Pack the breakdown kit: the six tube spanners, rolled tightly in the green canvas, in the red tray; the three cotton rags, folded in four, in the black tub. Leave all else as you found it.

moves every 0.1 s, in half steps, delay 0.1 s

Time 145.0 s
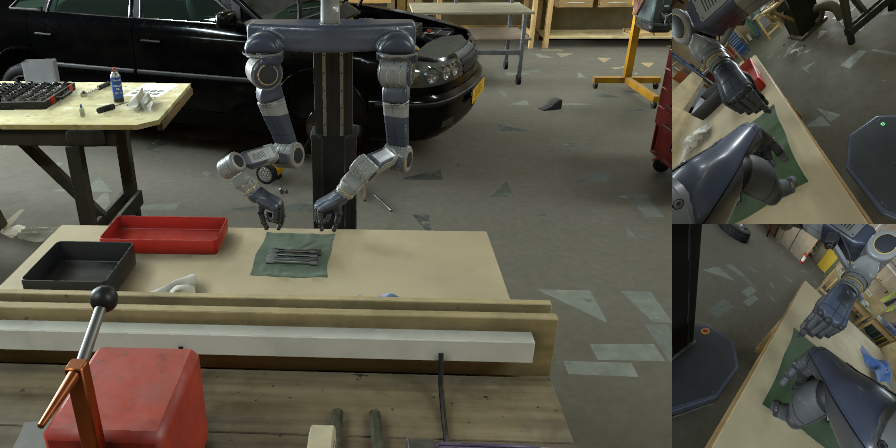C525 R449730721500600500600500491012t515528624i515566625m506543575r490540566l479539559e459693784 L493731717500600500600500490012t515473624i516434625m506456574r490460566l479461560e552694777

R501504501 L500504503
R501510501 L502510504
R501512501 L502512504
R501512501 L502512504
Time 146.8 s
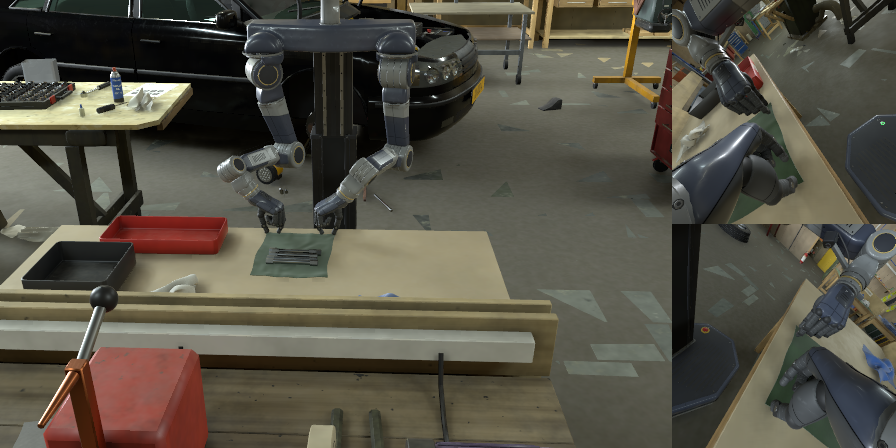C525 R449734721500600500600500491012t515528624i515566625m506543575r490540566l479539559e460693784 L493734718500600500600500490012t515473624i516434625m506456574r490460566l479461560e552694779

R501502501 L500504500
R500502500 L500504500
R500502500 Li499500500
R500502500 Lt500499500
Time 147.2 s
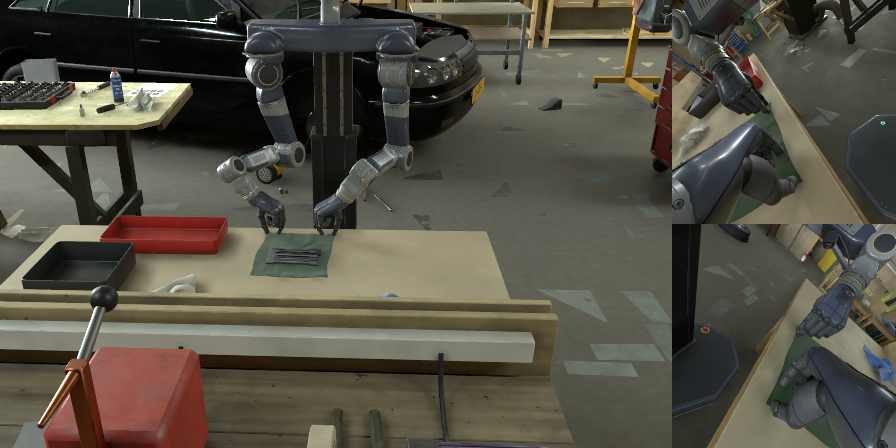C525 R449734721500600500600500491012t515528624i515566625m506543575r490540566l479539559e459693784 L493734718500600500600500490012t515473624i516434625m506456574r490460566l479461560e552694778

R501502501
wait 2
Rt500505500i501496500 L500504503t500496500i500504500
R501502501t500506500i501495500 L499504501t500495500
R504502501t500506500 L497504503t500495500i501505500
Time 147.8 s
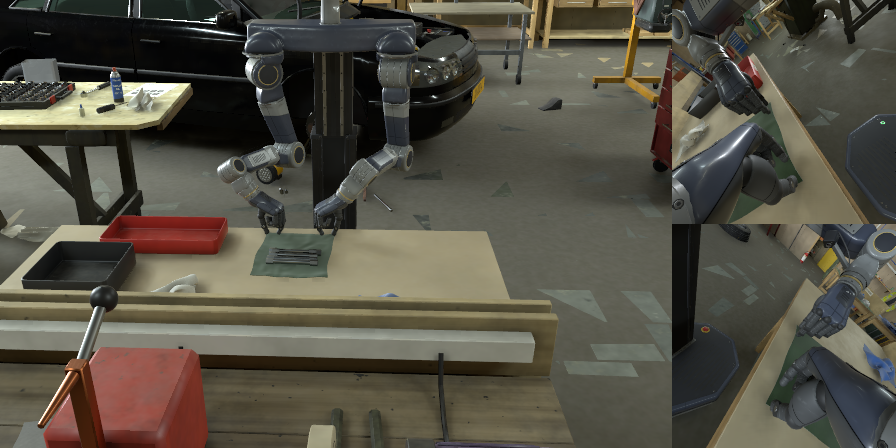C525 R449734721500600500600500491009t515529625i515564626m506543575r490540566l479539559e460693784 L492734718500600500600500490009t515471624i515435626m506457574r490460566l479461560e552694778

R504502501t500505500i500494500 L496504502t500495500i501506500
R504502501t500505500i500494500 L494504503t500495500i501506500
R507502501t500505500i501494500 L496504504t500495500i501507500
Rt500505500i501493500 L496504504t500495500i501507500
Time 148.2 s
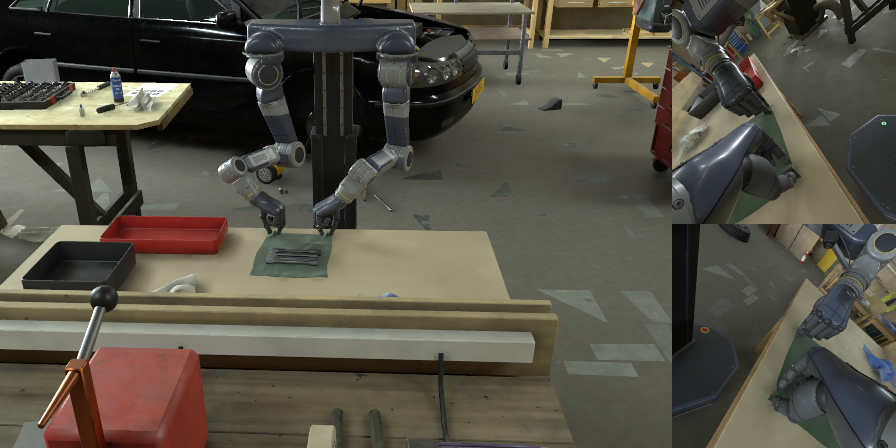C525 R450734721500600500600500491001t515535625i515559626m506543575r490540566l479539559e460692784 L491734718499600500600501491001t515465625i516441626m506457574r490460566l479461560e552694778

R504502501t500505500i501493500 L496504504t500495500i501508499
R504502501t500506499i501492498 L497504503t500495499i501508498
Rt500507500i501491498 Lt500494500i501508498
Rt500506498 L500504503t500494500i501505499
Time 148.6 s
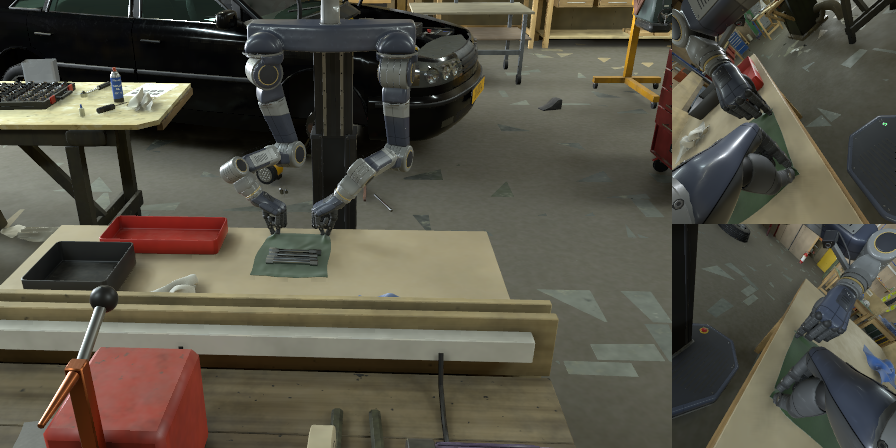C525 R451734721500600500600500491000t515538625i516553626m506543575r490540566l479539559e460692785 L490734718499600500600501491000t515461625i516446626m506457574r490460566l479461560e552694778

Rt501514495i502486495m500500498r500500498l500500499 Lt500496499i500504499
Rt502521491i504478491m500500497r500500497l500500497 L500504503t501489496i502512496m501500499r500500499l500500499
Rt503524490i505476489m500500497r500500497 Lt502482492i504520492m501500497r500500497l500500497
Ri504477490m500500497r500500497l501500497 Lt503477490i505524489
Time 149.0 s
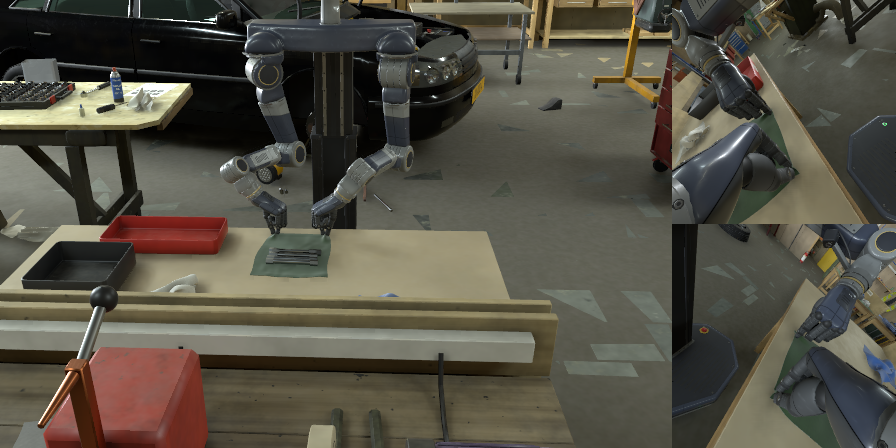C525 R451734721500600500600500491000t515539625i516552626m506543572r490540564l479539557e460692785 L490734718500600500600500490000t515461625i516446626m506457574r490460566l479461559e552694778

Rm500500497r500500497 Lm500500497r500500497l501500497
Rm500500497r500500497l501501498 Lm500500497r500500497
Rm500500497r500500497l500500498 Lm500500497r500500497l501499498
Rm500500497l500500498 Lm500500497r500500497l500500498
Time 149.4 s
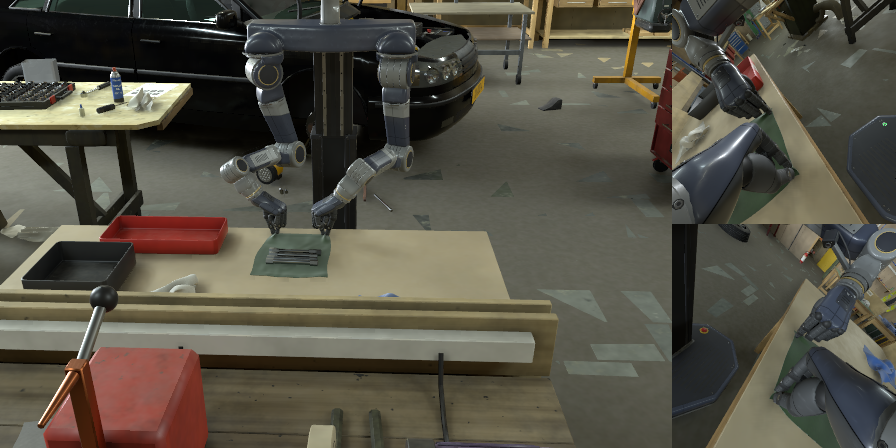C525 R451734721500600500600500491000t515540625i517551626m506544569r490540560l479540555e460692785 L490734718500600500600501490000t515461625i516448626m507456570r490460562l479461556e552694778

Rm500500497r500501497l500500498 L501500501i504523490m500500497r500500497l500500498
R500496500m500500497l500501498 L500494500m500500497l500500498
R499488499m500500497 L501488496m500500497r500499498l500499498
R498478496m500501498r499501499l500501499 L500480492t502477491m500500497r500499498
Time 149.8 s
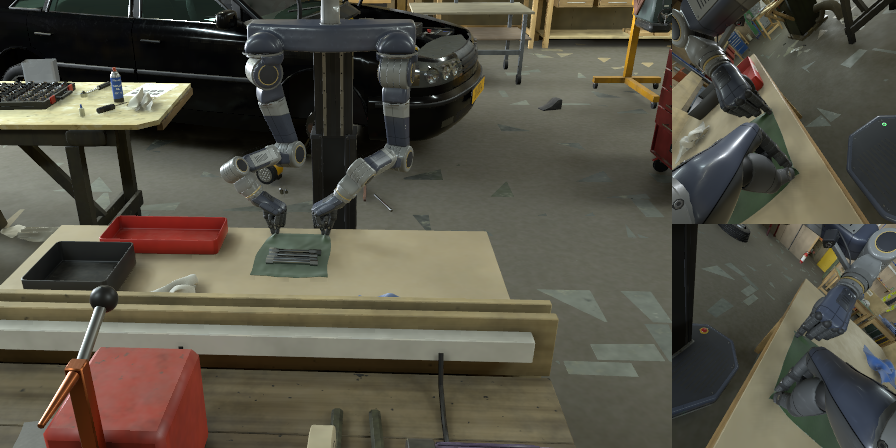C525 R451733721500600500600500491000t515540625i517551626m506544565r491541557l479540552e460693784 L490733718500600500600500490000t515460625i517449626m507456566r490460559l479460553e552694777

R498474493l500501499 L500474489m500499498l500499499
R498474490m500501499r499501499 L500472489t506477491r499499499l500499499
R498474487r500501499 L499472486m500499499
R498474485r500502499 L499474486i503520490r500499499l500499499
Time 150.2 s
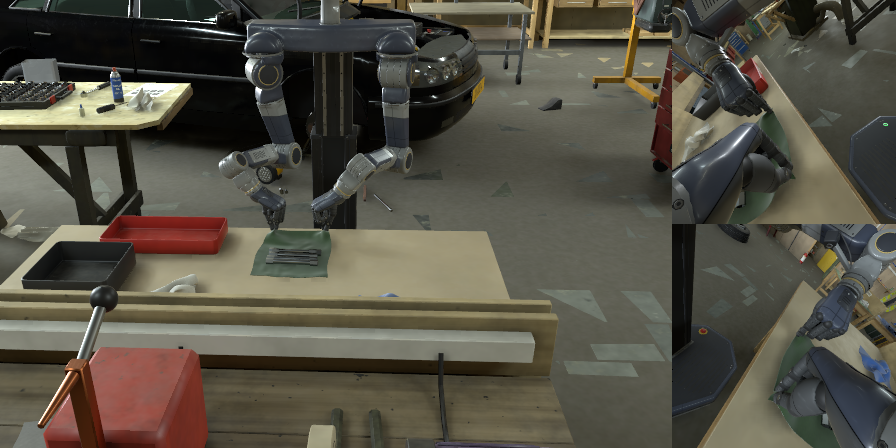C525 R451728719500600500600500491000t515540625i518551626m506545563r490542556l478541551e454694783 L490728715500600500600500490000t510456623i518454624m507455563r490459557l478459551e551695773

R498474485 L499474483t508482494r500498499
R498474485 L499476483
R499476483 L499476483i502510495
R498478482 L499478483t509489495i501506497
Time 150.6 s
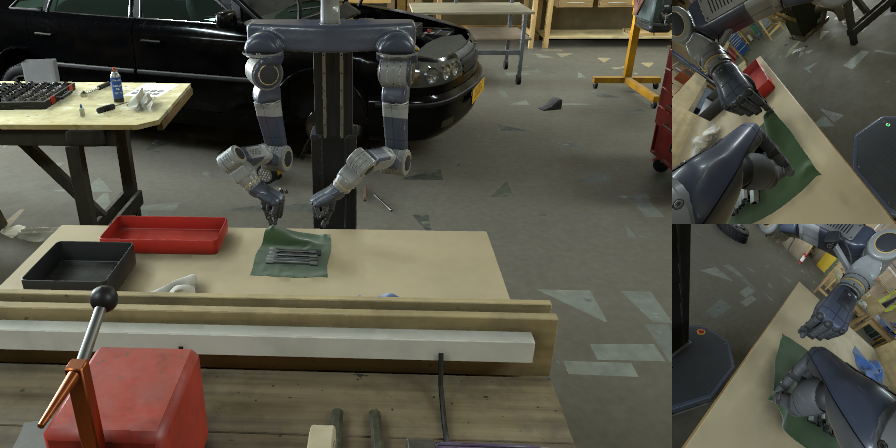C525 R450722715500600500600500491000t515540625i518551626m506545562r490543556l478541551e446695780 L490723711500600500600500490000t508451622i519460621m507455563r490457556l478458551e549695768

R496478480 L499478480t507506503i498490504m500501501r500500501l501501501
R498480479 L499478477t507506502m500502505r500502504l501502504
R499482477 L499480477m500502507r500502506l501502506
R499482477 L499482477t507501500i500497501l500501504
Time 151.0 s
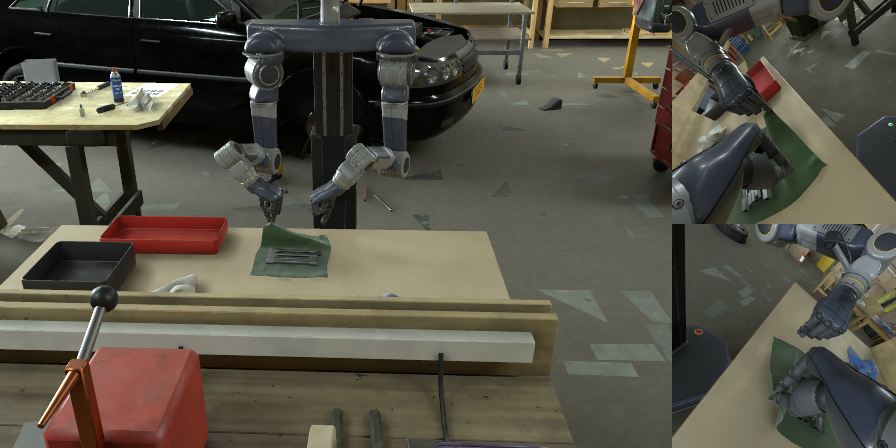C525 R450718710500600500600500491000t515540625i518551626m506545562r490543556l478541551e437695776 L490718706500600500600500490000t507453623i518456623m507456566r490458559l479460553e547695762

R498482476 L499484477t507500500i500498501
R498484476 L499484477i501497501m500499500r500500499
R498484476 L498484476r500500499l500500499
R498484479 L499484477t506505502i500493502m500500501r500500501l501500500
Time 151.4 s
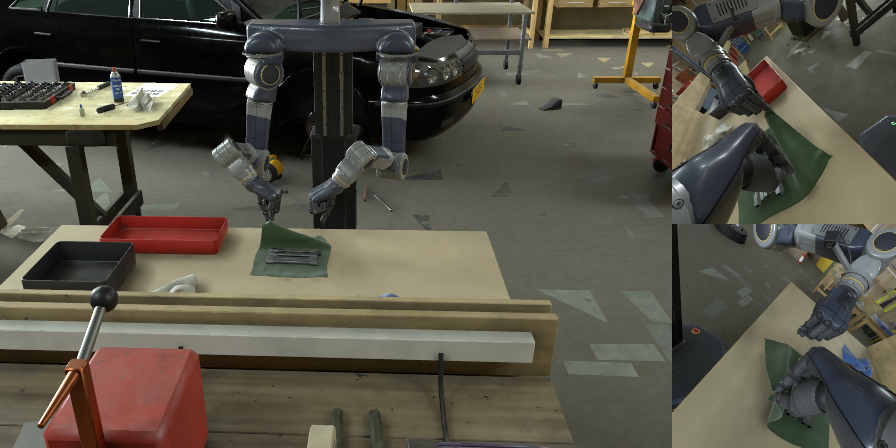C525 R449714704500600500600500491000t515540625i518551626m506545562r490543556l478541551e429693771 L489714700500600500600500490000t508453622i519457623m507456569r490459561l478460556e546694756

R496486480 L499486480t505504502m500501503r500501503l501500502
R499490486 L499490486i500492503r500501503
R500492492 L500492492m500500503r500500503l500501502
R500496497 Lt504503501i500492503l500501502
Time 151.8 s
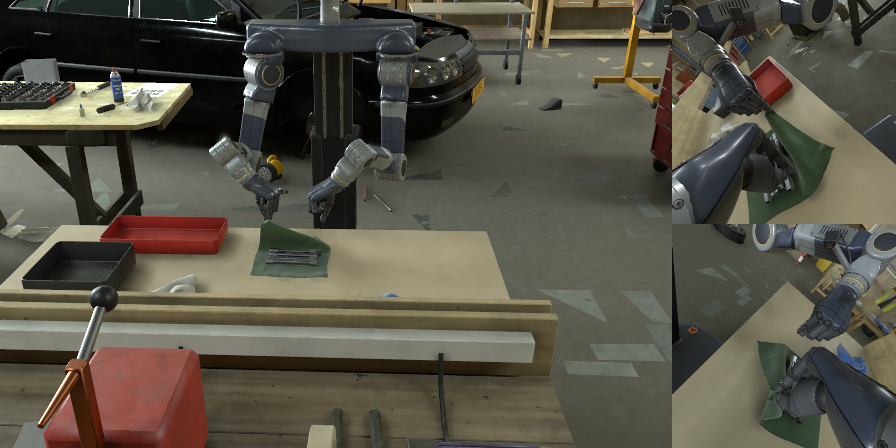C525 R449712700500600500600500491000t515540625i518551626m506545562r490543556l478541551e425692767 L489712696500600500600500490000t508454622i519456623m507457572r490460564l479460558e544693752

L501498501t504504501r500500501
Ll500500501
Lt504504501i501494502
Lt503503501i501495502
Li501495502l500500499
R501498501 Lt503502501m500500499r500500499
Lm500500498
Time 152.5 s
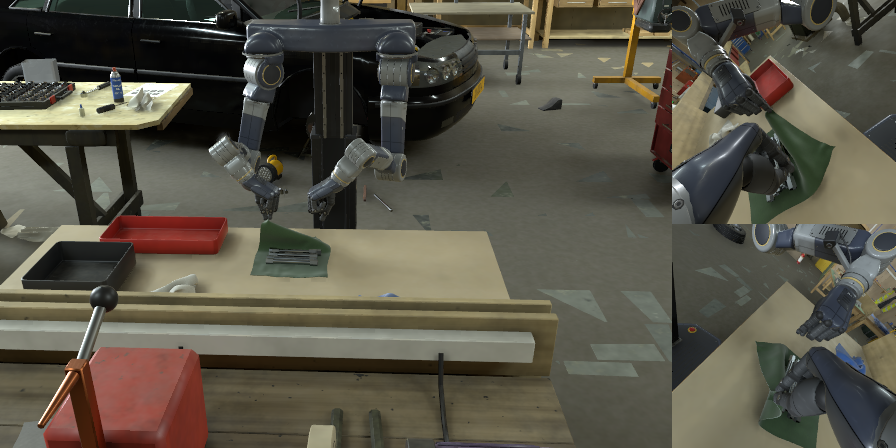C525 R449712700500600500600500491000t515540625i518551626m506545562r490543556l478541551e424692767 L489712696500600500600500490000t509454621i520454624m507456573r490460565l478461559e544693751

Li501496501r500500498l501499499
hold
R502500504
R502504510 L503502508t502509502i500490504m500500501r500500501
R504508517 L504506517t502519502i499480504m500500502r500500502l500501501
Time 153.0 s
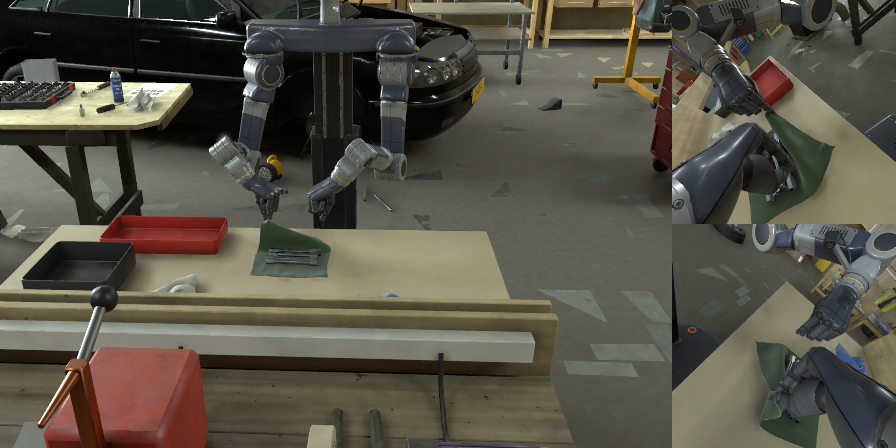C525 R449712700500600500600500491000t515540625i518551626m506545562r490543556l478541551e425692768 L489712696500600500600500490000t509456622i521451625m507457572r490460564l479460558e545693752

R505512524 L505510524t501523501i498477502
R505516530 L505512527t501516500m500500502l500500501
R505516530 L505512527t502508500i498493499r500500501l500500501
R504516528 L507512525
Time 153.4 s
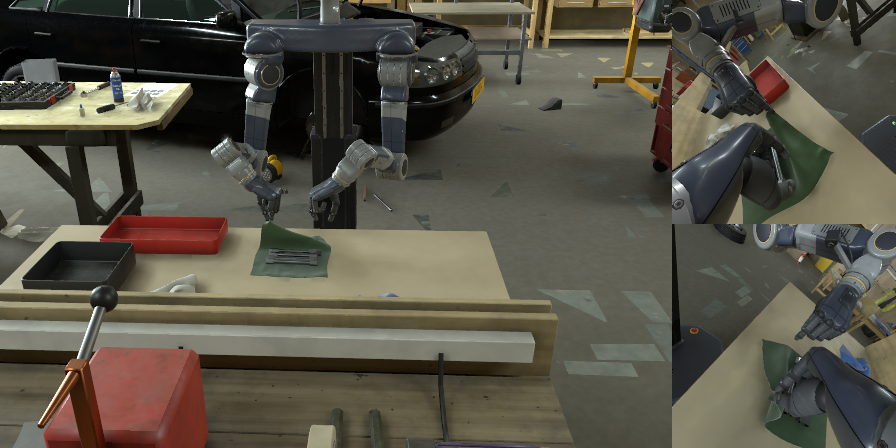C525 R449715706500600500600500491000t515540625i518551626m506545562r490543556l478541551e432694773 L490714701500600500600500490019t512478623i519429627m507457574r490460566l479461559e546694757

R504516528 L508514527i498500499
R505518527 L505514527t501499500i498500499
R505518527 L504514525t501499501
R504520525 L505514524t501499501i499500500
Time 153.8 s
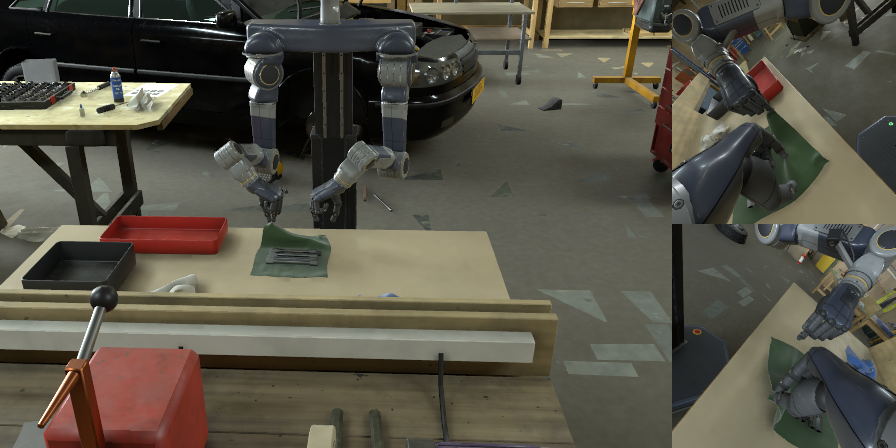C525 R450719711500600500600500491000t515540625i518551626m506545562r490543556l478541551e441695778 L491718707500600500600500490019t513478624i516429626m507457575r490460566l479461560e548695764

R502522524 L505514524
R504522522 L504514522
R504524522 L504514522t501499500i499501499
R502524521 L504516520
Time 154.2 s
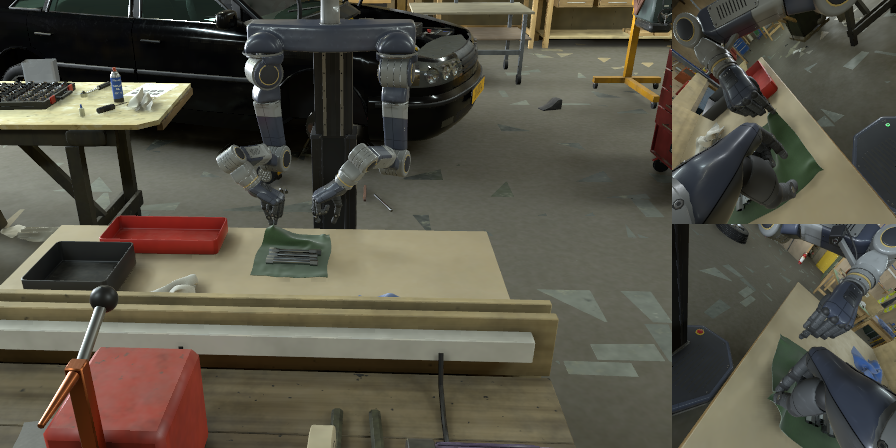C525 R451725716500600500600500491000t515540625i518551626m506545562r490543556l478541551e451694782 L492721712500600500600500490019t514477624i516429626m507457575r490460566l479461560e550695769

R504524520 L504516520
R502524518 L504518520t501500500
R502524515e533494506 L502518515
R502522513 L502518513
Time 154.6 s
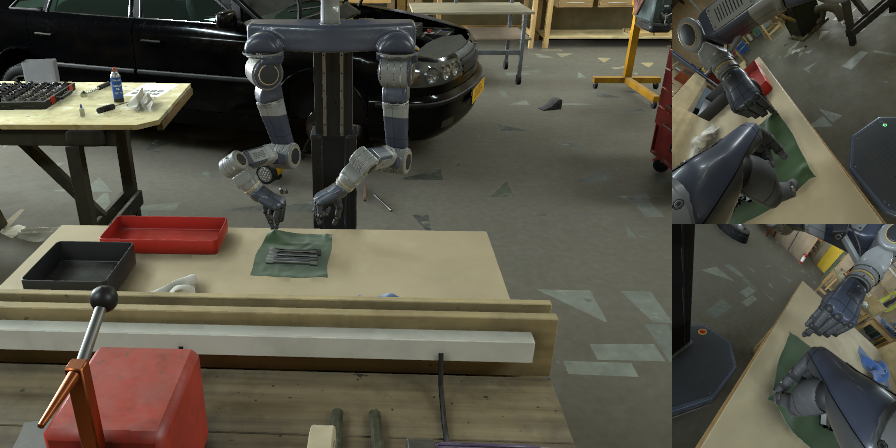C525 R451730720500600500600500491000t515540625i518551626m506545562r490543556l478541551e458693784 L492725715500600500600500490018t515477624i515430625m507457575r490460566l479461560e551695774

R503516508 L500514508
R500510506 L500510506
R500506503
hold
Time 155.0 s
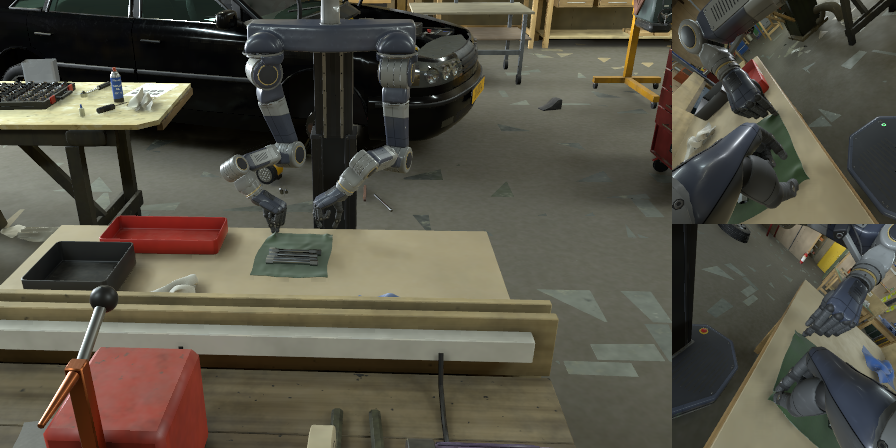C525 R452733721500600500600500491000t515540625i518551626m506545562r490543556l478541551e460692784 L492727716500600500600500490018t515477624i515430625m507457575r490460566l479461560e551694776

hold
R500498503 L500502503t500499500
L499504501t500498500i500501500
L497508503t501491498i501507499m500500498r500500498l500500499
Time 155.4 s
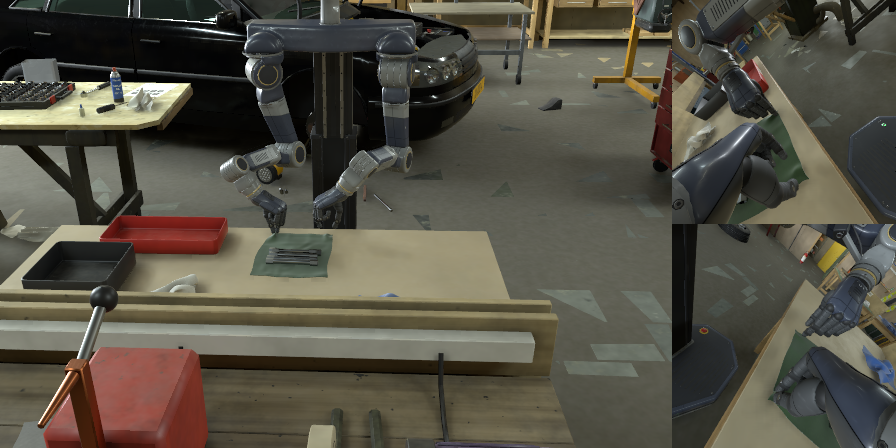C525 R452733721500600500600500491000t515540625i518551626m506545562r490543556l478541551e460692784 L492728716500600500600500490017t515476624i515430625m507457575r490460566l479461560e551694776

L497510503t500498500i500500501m499500500r499500500l501500500
L497512503t501492499i501507499m500500498r500500499l500500499
L497512503t499504501i499498501m500500501r500500501l500500501
L497512503
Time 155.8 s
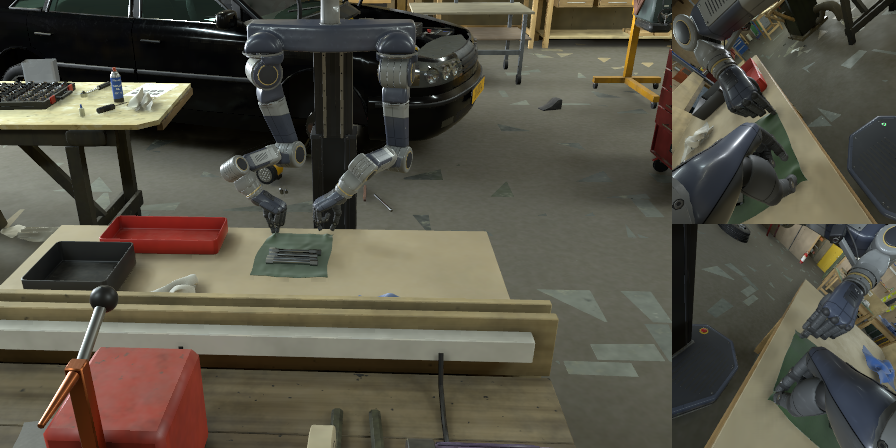C525 R452733721500600500600500491000t515540625i518551626m506545562r490543556l478541551e460692784 L492730716500600500600500490009t516470624i516435625m506457573r490460565l479461559e552694776

L497510503t499505501
L497510503
L499510501
L499506501
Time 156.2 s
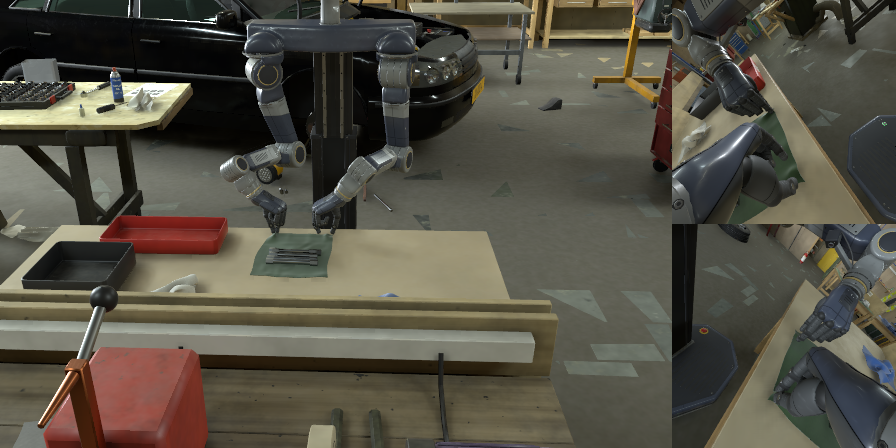C525 R452733721500600500600500491000t515540625i518551626m506545562r490543556l478541551e460692784 L491733717500600500600500490015t515475625i515431626m506457574r490460566l479461560e552694777

L499504501
hold
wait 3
L501502501
hold
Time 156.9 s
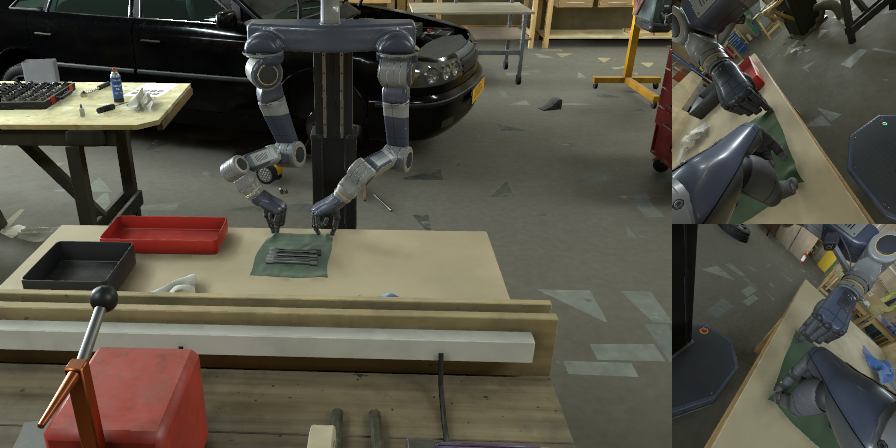C525 R452733721500600500600500491000t515540625i518551626m506545562r490543556l478541551e460692784 L491733717500600500600500490015t515475625i515431626m506457574r490460566l479461560e552694777

L500504503
L500504503
L500504503
hold
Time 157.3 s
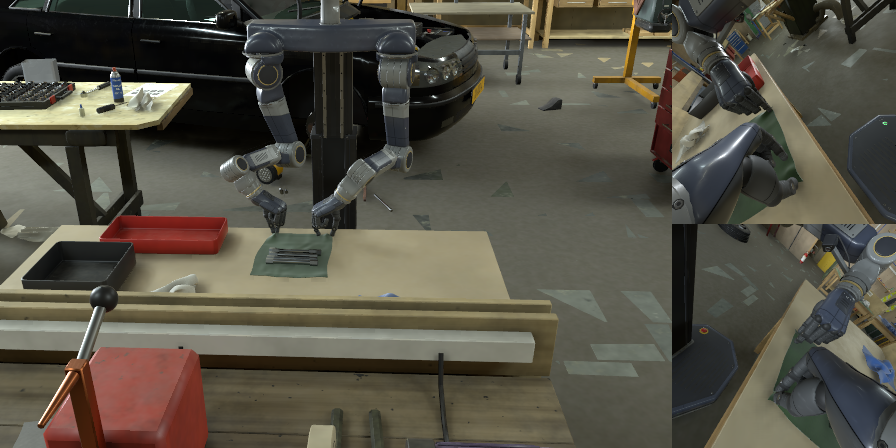C525 R452733721500600500600500491000t515540625i518551626m506545562r490543556l478541551e460692784 L491734717499600500600501490015t515475625i515432626m506457574r490460566l479461560e552694777

L501504501
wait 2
L500504503t500493500i500506500
L497504503
L494504503t500494500i501506500
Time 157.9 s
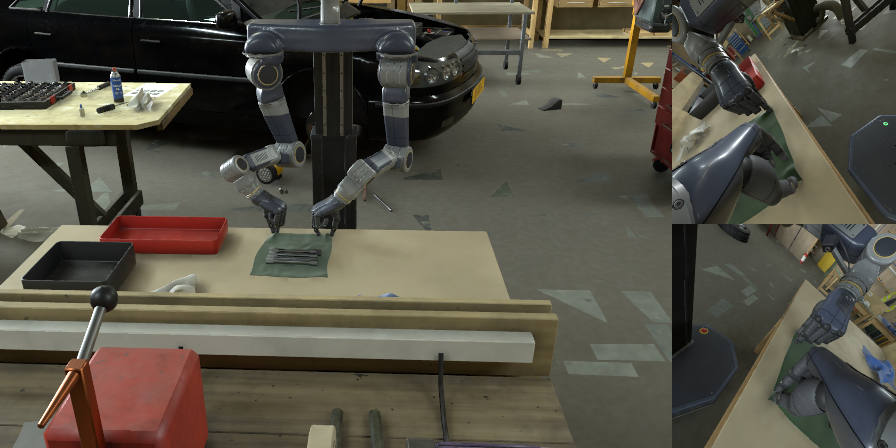C525 R452733721500600500600500491000t515540625i518551626m506545562r490543556l478541551e460692784 L490734717499600500600501490009t515470625i515435626m506457574r490460566l479461560e552694777

L494502503t500495500i501507500
L496502502t500495500i501506500
L494504503t500495500i501507500
L494504503t500494500i501507500
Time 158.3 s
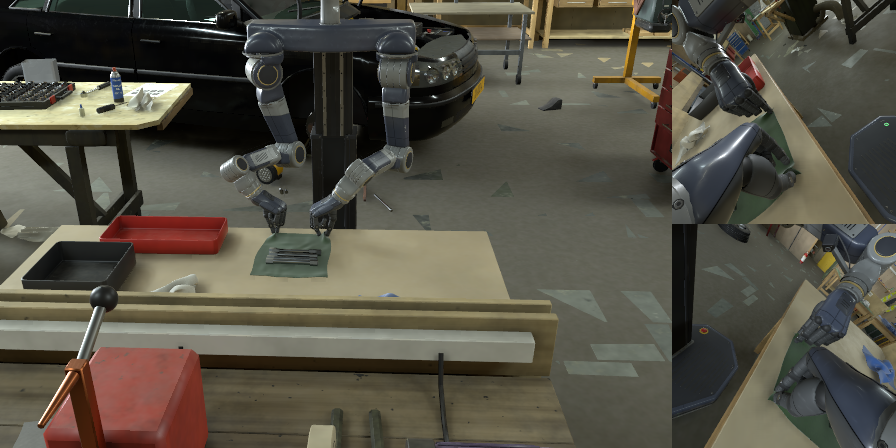C525 R452733721500600500600500491000t515540625i518551626m506545562r490543556l478541551e460692784 L489734717499600500600501490001t515465625i516441626m506457574r490460566l479461560e552694776

L494502503t500494499i501507499
L494502503t500494499i501508498
L494502503t500493500i501508498
L496502504t500494498i501507498
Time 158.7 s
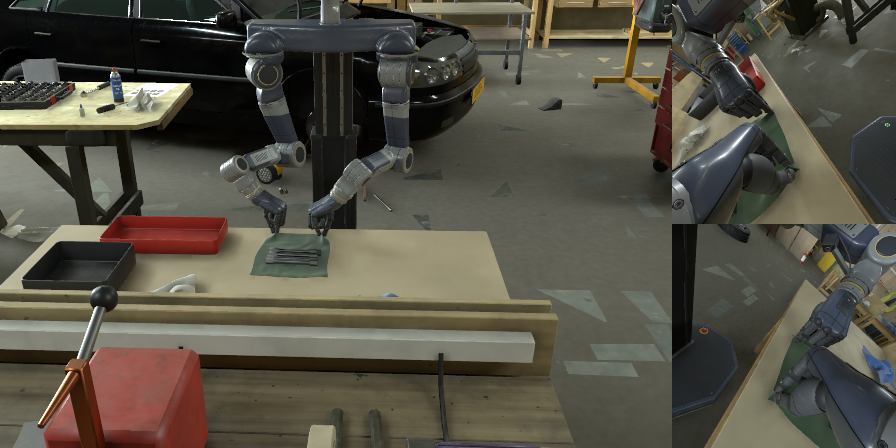C525 R452733721500600500600500491000t515540625i518551626m506545562r490543556l478541551e460692784 L487734717499600500600501490000t515462626i516446626m506457574r490460566l479461560e552694775

Lt502482493i503518493m500500497r500499498l500500498
Lt503471487i505529487r500500497l501500497
L500504503t504465484i506530484m500500497r500500497
Li506530484m500500497r500500497l501499497
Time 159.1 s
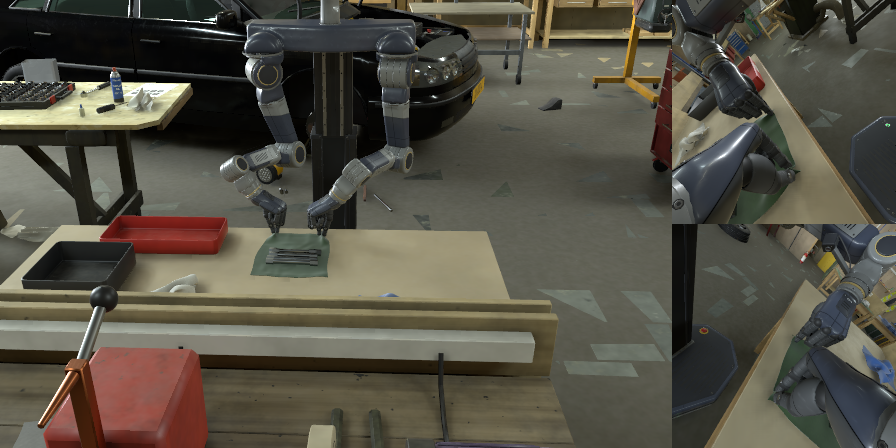C525 R451733721500600500600500491000t515540625i518551626m506545562r490543556l478541551e460692784 L487734717499600500600501490000t515463626i517449625m506457571r490460563l479461557e552694775

Lm500500497r500500497
L500502503m500500497r500500497l500500498
Lm500500497r500500497l500500498
Lm500500497l500500498
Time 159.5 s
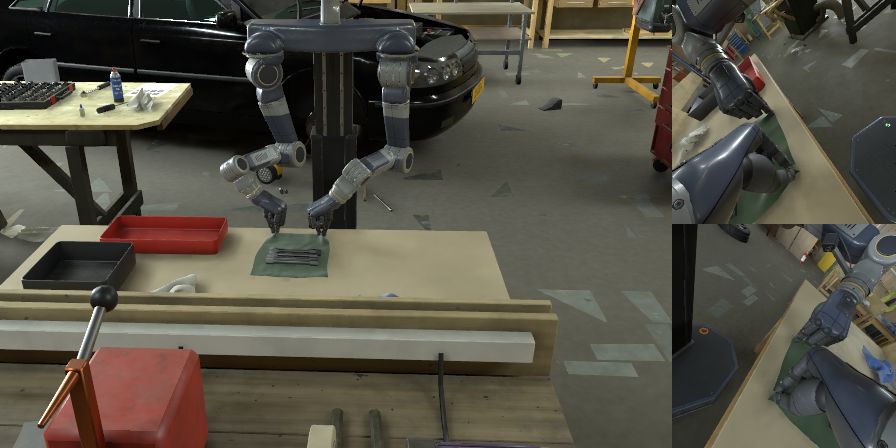C525 R452733721500600500600500491000t515540625i518551626m506545562r490543556l478541551e460692784 L487734717500600500600500490000t515462625i517448626m506457568r490460560l479460555e552695775

Lm500500497r500499497l500499498
Lm500500497l500499498
R500496500t503529487i504473486 L501500501m500499498
R501490499t503530486i505471485 L500492500m500499498r499499499l500499499
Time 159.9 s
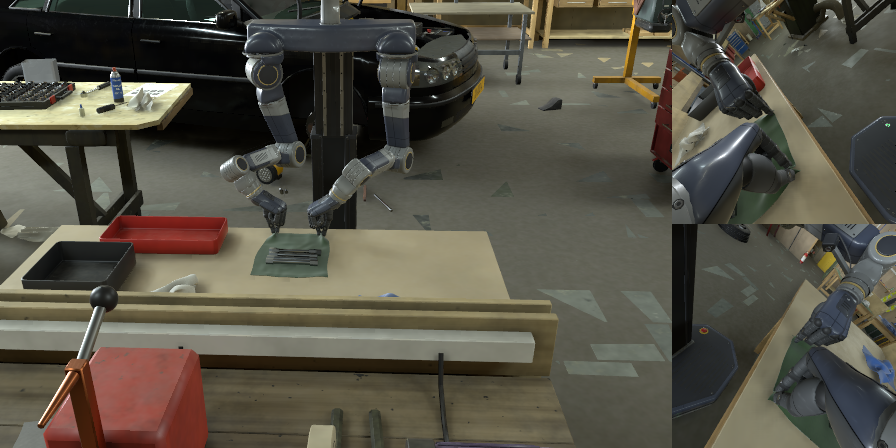C525 R452733721500600500600500491000t515540625i518551626m506545562r490543556l478541551e460693784 L487734717500600500600500490000t515462625i517448626m506456564r490459557l478459552e552695775

R503482494 L497482494m500499499l500499499
R501478490 L495474490r500499499
R500476489t505531485i506471484 L497472489r500499499
R499474486t506532485 L497472486
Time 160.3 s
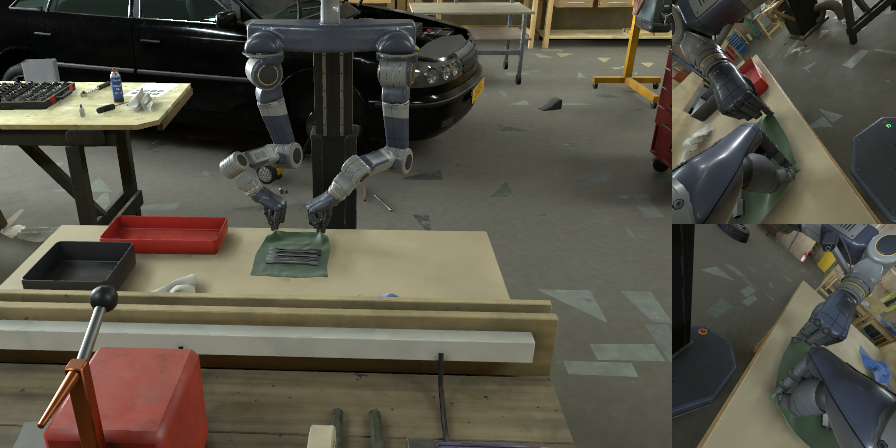C525 R452728718500600500600500491000t512540625i517549625m506545562r490543556l478541551e456693783 L486729715500600500600500490000t515462625i517448626m506455563r490458556l478458551e551695772

R501476484 L499472483
R499476483 L499474480r500499500
R499476480 L498476482
R499478480 L496476480
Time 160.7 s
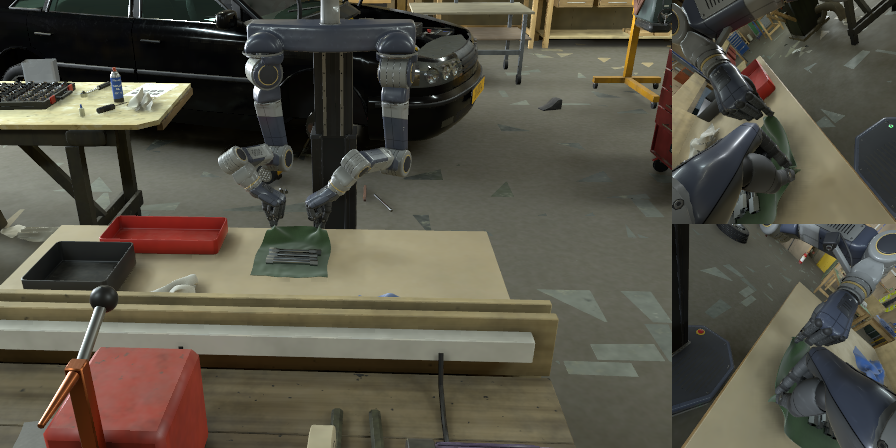C525 R451723714500600500600500491000t511540625i517549625m506545562r490543556l478541551e447695780 L486724711500600500600500490000t515462625i517448626m506455563r490457556l478458551e549695767

R498478479 L498478479
R498478479 L499480477
R499480477 L499480477
R498482476 L499482477
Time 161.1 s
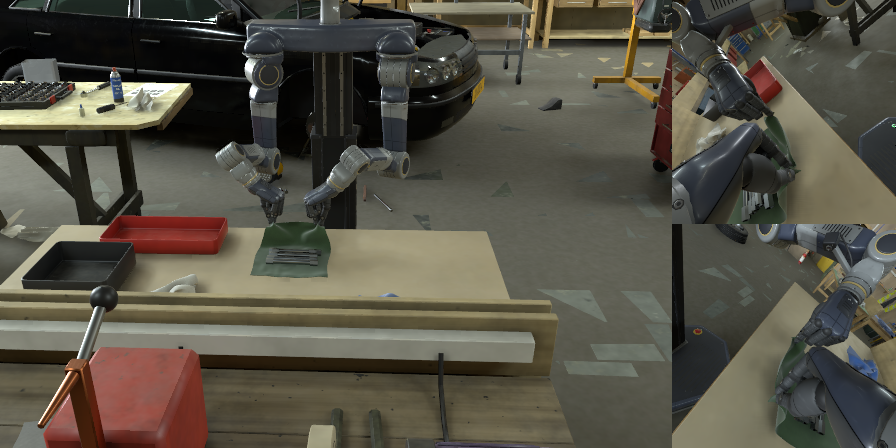C525 R451718709500600500600500491000t511540625i517549625m506545562r490543556l478541551e437695776 L485719705500600500600500490000t515462625i517448626m506455563r490457556l478458551e547694761

R496482475 L498482476
R499484475 L499482475
R499484475 L498484473
R498486473 L498486473
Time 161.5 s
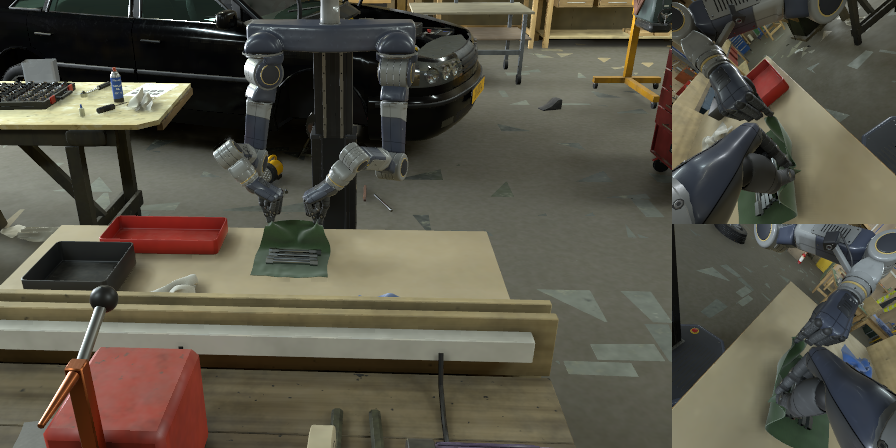C525 R450715703500600500600500491000t511540625i517548625m506545562r490543556l478541551e428693771 L485716699500600500600500490000t515462625i517448626m506455563r490457556l478458551e545693754

R498488473e459488473 L500488473
R498490473 L499490472
R496492472 L499492472
R499494472 L499492472
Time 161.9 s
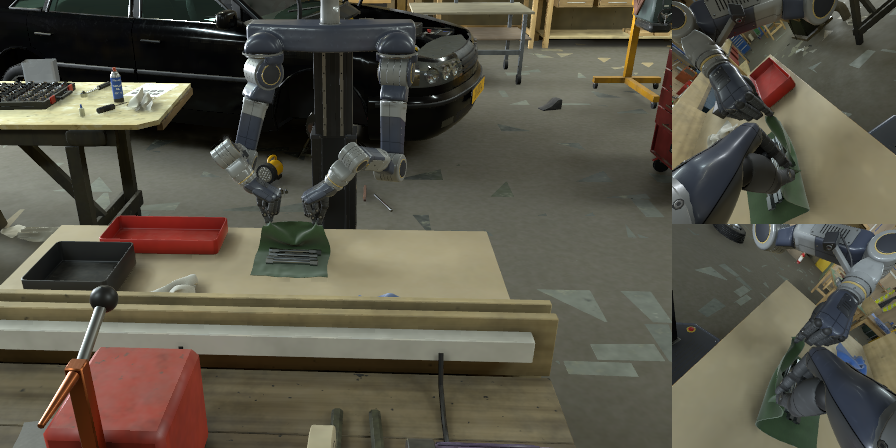C525 R449713697500600500600500491000t511540625i517548625m506545562r490543556l478541551e421691765 L484714693500600500600500490000t515462625i517448626m506455563r490457556l478458551e543692748

R500494470 L497494470
R497496470 L497498470
R496498472 L499498472
R499500475 L499498475
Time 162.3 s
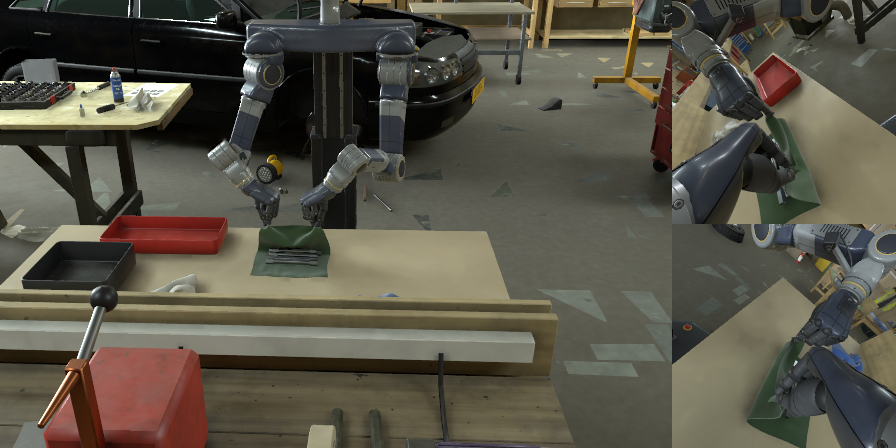C525 R449712690500600500600500491000t511540625i517548625m506545562r490543556l478541551e416688759 L483713686500600501600500490000t515462625i517448626m506455563r490457556l478458551e542690742

R501500479 L498498479
R499498486 L499500486
R501498493 L501498493
hold
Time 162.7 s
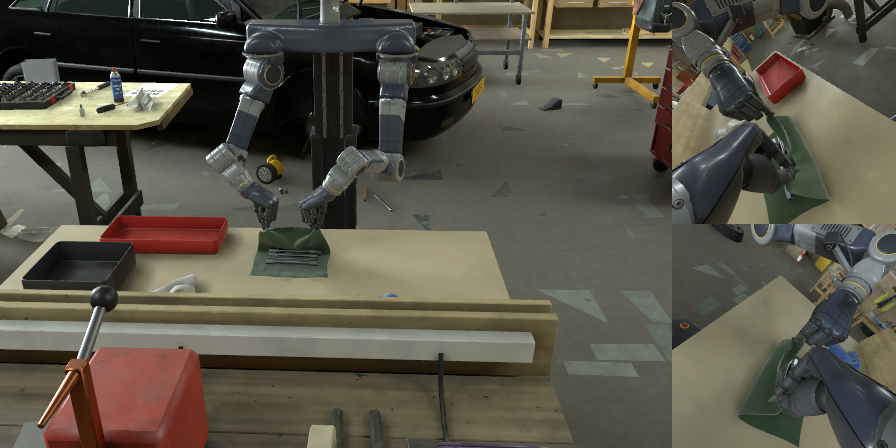C525 R449713686500600500600500491000t511540625i517548625m506545562r490543556l478541551e415686756 L483713682500600500600500490000t515462625i517448626m506455563r490457556l478458551e541689739

hold
R500498503
hold
R500500500501500501500 L501502499
R500502494506500500500 L500502494503500500500
R500504489508500500500 L500504489508500500500
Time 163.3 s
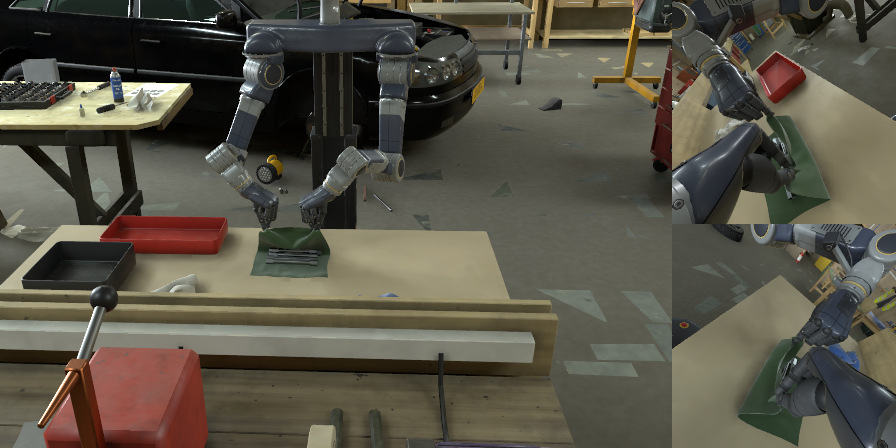C525 R448713686500600501600500491000t511540625i517548625m506545562r490543556l478541551e414686754 L483713682500600501600500490000t515462625i517448626m506455563r490457556l478458551e541688739

R499506483510500498500 L499506483513500498500
R499508480513500498500 L501508479513500498500
R501508482514500499500 L501506479511500500500
R499508483511502500500 L501506482511500500500
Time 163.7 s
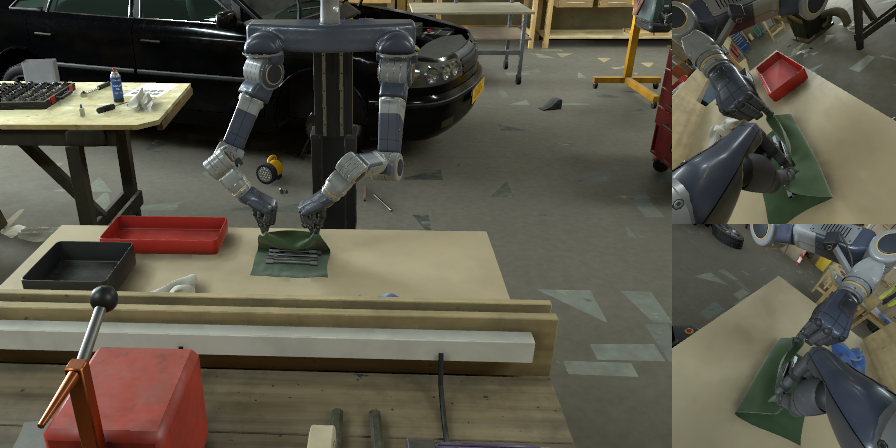C525 R448714682501599510600500491000t511540625i517548625m506545562r490543556l478541551e412682747 L483715678501600510600500490000t515462625i517448626m506455563r490457556l478458551e539685732

R499508483511502500500 L499506483513500498500
R499508483513500498500 L499508483513500498500
R499508483513500498500 L501510482514500499500
R499510483513500498500 L501510482514500499500
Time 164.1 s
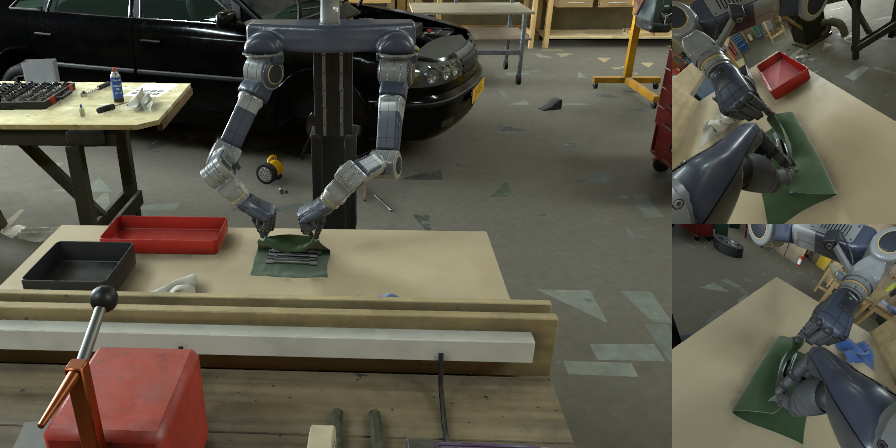C525 R448717678502598520600500491000t511540625i517548625m506545562r490543556l478541551e412678740 L482717674502598520600500490000t515462625i517448626m506455563r490457556l478458551e537680725

R499512483513500498500 L499510483511500500500
R499512483511500500500 L501510484511500500500
R498510485511500500500 L501512484511500500500
R499512486511500500500 L501512484511500500500
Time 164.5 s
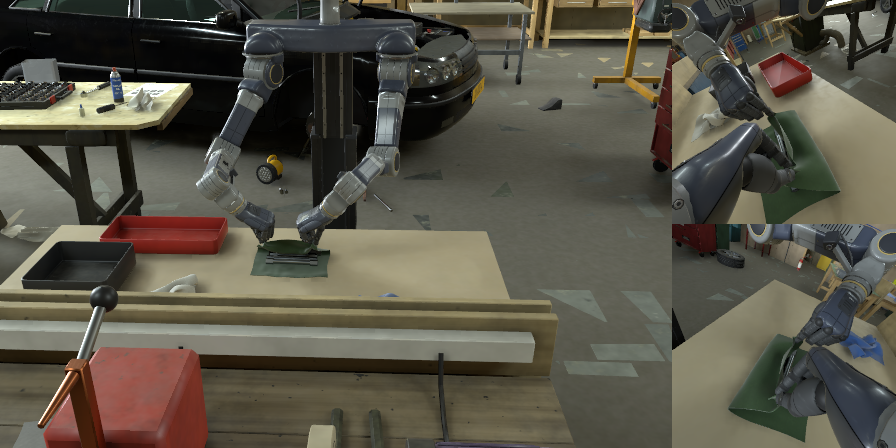C525 R447719674503595530600500491000t511540625i517548625m506545562r490543556l478541551e413674733 L482719670503595530600500490000t515462625i517448626m506455563r490457556l478458551e535675719

R501514487511500500500 L499512486511498500500
R499514486511500500500 L499514486511498500500
R499514486511500500500 L499514486513500498500
R501514487511500500500 L500512489510500498500
